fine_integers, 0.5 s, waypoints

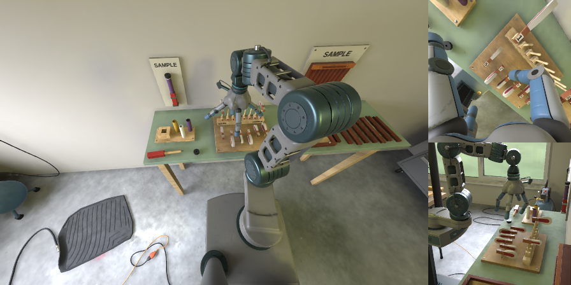R 485 66 157, 4 0 -100, 7 -100 0, 160, tips 0 -126 136, 39 0 158, 0 124 138, -89 0 158. Base. Camera 12 163 645, 57 0 -82, -1 -100 0
48520,6620,15677,-31376,-1100,-554,16040,0,-12627,13587,3900,0,15767,0,12384,13751,-8923,0,15757,0,0,0

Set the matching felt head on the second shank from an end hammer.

48536,6642,9564,-31372,-1110,-439,16040,0,-12637,13586,3962,0,15825,0,12578,13557,-8893,0,15805,7,0,2
